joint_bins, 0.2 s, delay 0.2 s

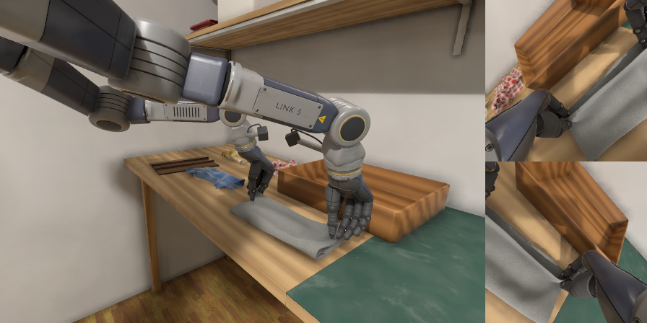R joints -34 76 99 53 -70 -56 -37, 631 -120 793, -25 -4 -97, 95 18 -26, 0, tips 14 45 124, 24 52 126, 4 50 125, -13 50 122, -28 52 109. L joints 21 61 -73 60 45 -69 33, 611 115 794, -25 2 -97, -97 7 25, 0, tips 13 -43 124, 21 -51 126, 4 -52 126, -13 -50 122, -28 -52 110. Torso joints 554. Base. Camera 198 -398 1070, 56 78 -27, 81 -58 1

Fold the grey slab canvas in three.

125 127 131 134 141 137 117 77 128 118 128 126 139 127 128 136 128 128 135 128 128 135 128 132 124 126 134 117 136 134 75 129 136 128 128 119 127 128 121 128 128 121 129 128 122 127 128 128 128 128
